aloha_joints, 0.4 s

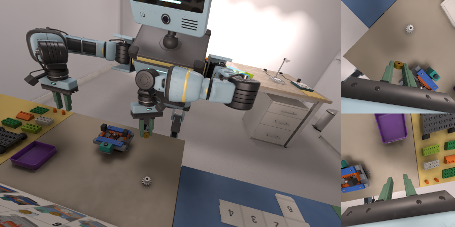R joints 133 69 -91 119 95 -94 51, 454 -333 139, 1 0 -100, 0 -100 0, 28. L joints 133 12 -95 108 -94 92 -51, 458 11 116, 19 11 -98, 56 -83 1, 23. Torso joints 271. Base. Camera 923 126 514, -85 -7 -52, -18 97 17
[2.323, 0.218, -1.655, 1.882, -1.639, 1.610, -0.891, 0.21, 2.328, 1.196, -1.591, 2.076, 1.664, -1.637, 0.883, 0.25, 0.271, 0.000, 0.000, 0.000]

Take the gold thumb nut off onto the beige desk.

[2.319, 0.167, -1.947, 2.160, -2.205, 1.584, -0.922, 0.00, 2.329, 1.196, -1.591, 2.076, 1.664, -1.638, 0.883, 0.25, 0.271, 0.000, 0.000, 0.000]
